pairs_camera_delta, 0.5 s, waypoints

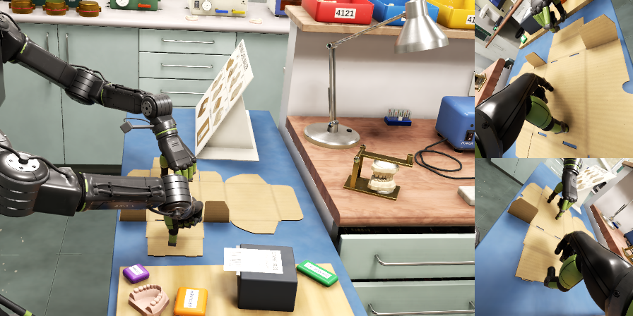R -138 175 1351, -5 84 55, 12 -54 83, 17, tips 17 24 107, 17 69 107, 6 43 74, -10 40 66, -21 39 60. L -165 82 1574, -2 89 46, -60 -38 71, 56, tips 15 3 125, 14 -92 126, 6 -44 73, -10 -41 65, -21 -39 59. Base. Camera 778, 8 -90 -43

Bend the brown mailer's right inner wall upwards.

R: position x=+0 y=+28 z=-17 rotation rx=-0.1 ry=+0.0 rz=+0.1 grip=-1 thumb thumb_x=+0 thumb_y=+0 thumb_z=+0 index index_x=+0 index_y=+0 index_z=+0 middle middle_x=+0 middle_y=+0 middle_z=+0 ring ring_x=+0 ring_y=+0 ring_z=+0 little little_x=+0 little_y=+0 little_z=+0 | L: position x=-5 y=+17 z=+12 rotation rx=+2.0 ry=-0.9 rz=+1.8 grip=+1 thumb thumb_x=+0 thumb_y=-1 thumb_z=-1 index index_x=+1 index_y=-3 index_z=+0 middle middle_x=+0 middle_y=+0 middle_z=+0 ring ring_x=+0 ring_y=+0 ring_z=-1 little little_x=+0 little_y=+0 little_z=+0
